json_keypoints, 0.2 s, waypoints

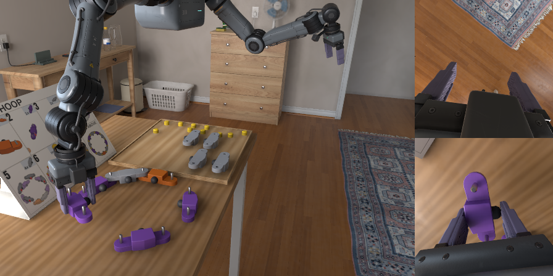R 187 -817 70, 0 0 -100, 45 89 0, 56. L 640 354 280, 21 28 -94, 57 -81 -11, 94. Base. Camera 762 -1337 561, -37 84 -40, 91 41 2
{"right": {"points": [187.0, -817.1, 190.4, 169.5, -850.5, 70.3, 203.6, -782.5, 70.5]}, "left": {"points": [614.3, 320.9, 392.7, 672.2, 307.8, 273.9, 607.2, 400.6, 286.7]}, "base": [0.0, 0.0, 0.000]}

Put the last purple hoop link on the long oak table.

{"right": {"points": [185.8, -822.9, 168.6, 170.2, -852.6, 48.8, 201.7, -794.5, 48.5]}, "left": {"points": [614.1, 321.1, 392.6, 671.9, 307.8, 273.7, 607.0, 400.7, 286.5]}, "base": [-0.2, 0.1, 0.000]}
